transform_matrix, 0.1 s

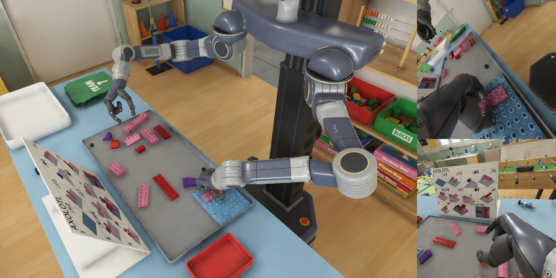R 512 -299 950, -4 68 -73, 99 -5 -10, 26, tips 15 19 124, 15 75 125, 6 44 74, -10 40 66, -21 39 60. L 414 85 792, 0 -1 -100, 5 100 -1, 15, tips 17 -26 107, 17 -68 108, 6 -44 73, -10 -40 64, -22 -40 57. Base. Camera 831 625 1649, -45 -60 -67, -78 63 -4
right matrix: 0.101 0.994 -0.038 0.512 0.728 -0.047 0.684 -0.299 0.678 -0.097 -0.728 0.950; gripper: 0.026; thumb: 0.015 0.019 0.124; index: 0.015 0.075 0.125; middle: 0.006 0.044 0.074; ring: -0.010 0.040 0.066; little: -0.021 0.039 0.060
left matrix: -0.999 0.046 0.002 0.414 0.046 0.999 -0.008 0.085 -0.002 -0.008 -1.000 0.792; gripper: 0.015; thumb: 0.017 -0.026 0.107; index: 0.017 -0.068 0.108; middle: 0.006 -0.044 0.073; ring: -0.010 -0.040 0.064; little: -0.022 -0.040 0.057
base: 0.000 0.000 0.000

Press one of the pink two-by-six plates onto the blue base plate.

right matrix: 0.100 0.994 -0.038 0.512 0.728 -0.047 0.684 -0.299 0.679 -0.096 -0.728 0.949
left matrix: -0.999 0.046 0.002 0.414 0.046 0.999 -0.008 0.085 -0.002 -0.008 -1.000 0.793; gripper: 0.014; thumb: 0.017 -0.027 0.106; ring: -0.010 -0.041 0.066; little: -0.021 -0.039 0.059
